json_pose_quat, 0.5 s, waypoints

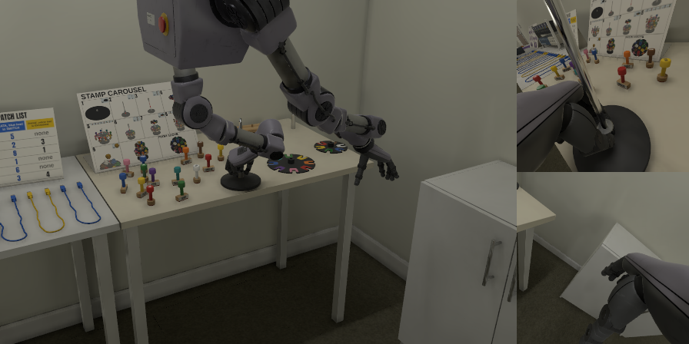R 604 17 890, 0 0 -100, 100 0 0, 96, tips 15 -12 123, 26 105 124, 5 106 125, -16 106 122, -40 102 103. L 307 357 845, 19 31 -93, 85 -53 0, 21, tips 15 -27 125, 22 -63 126, 5 -63 125, -11 -40 60, -27 -38 55. Base. Camera -495 -1166 1608, 45 79 -41, 87 -49 1
{"right": {"position": [0.604, 0.017, 0.890], "rotation": [0.000, -0.707, -0.707, 0.000], "gripper": 0.096, "thumb": [0.015, -0.012, 0.123], "index": [0.026, 0.105, 0.124], "middle": [0.005, 0.106, 0.125], "ring": [-0.016, 0.106, 0.122], "little": [-0.040, 0.102, 0.103]}, "left": {"position": [0.307, 0.357, 0.845], "rotation": [0.091, -0.859, -0.478, -0.161], "gripper": 0.021, "thumb": [0.015, -0.027, 0.125], "index": [0.022, -0.063, 0.126], "middle": [0.005, -0.063, 0.125], "ring": [-0.011, -0.040, 0.060], "little": [-0.027, -0.038, 0.055]}, "base": [0.000, 0.000, 0.000]}

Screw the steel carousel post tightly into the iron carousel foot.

{"left": {"position": [0.308, 0.358, 0.844], "rotation": [0.023, -0.977, -0.114, -0.181], "gripper": 0.006, "thumb": [0.017, -0.040, 0.121], "index": [0.021, -0.053, 0.124], "middle": [0.005, -0.058, 0.123], "ring": [-0.012, -0.042, 0.056], "little": [-0.027, -0.040, 0.052]}}
